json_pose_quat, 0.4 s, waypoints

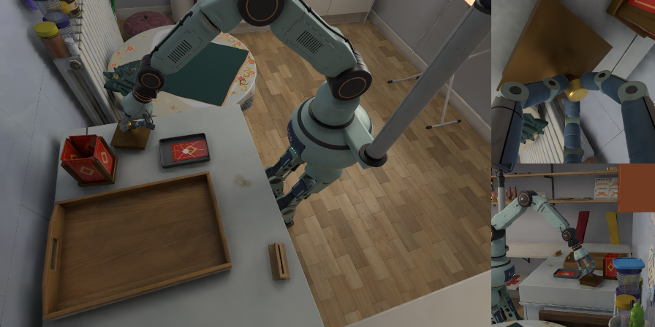R 686 -127 77, 50 -9 -86, 85 -16 51, 18, tips 0 -14 146, 16 8 146, -16 8 146. Base. Camera 509 526 775, -21 -49 -85, -96 28 7
{"arm": {"position": [0.686, -0.127, 0.077], "rotation": [0.202, 0.742, 0.617, 0.170], "gripper": 0.018, "thumb": [0.000, -0.014, 0.146], "index": [0.016, 0.008, 0.146], "middle": [-0.016, 0.008, 0.146]}, "base": [0.000, 0.000, 0.000]}

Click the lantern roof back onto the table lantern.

{"arm": {"position": [0.686, -0.127, 0.121], "rotation": [0.203, 0.741, 0.617, 0.170], "gripper": 0.003, "thumb": [0.000, 0.007, 0.134], "index": [-0.013, -0.007, 0.127], "middle": [0.013, -0.006, 0.126]}, "base": [-0.001, 0.000, 0.000]}
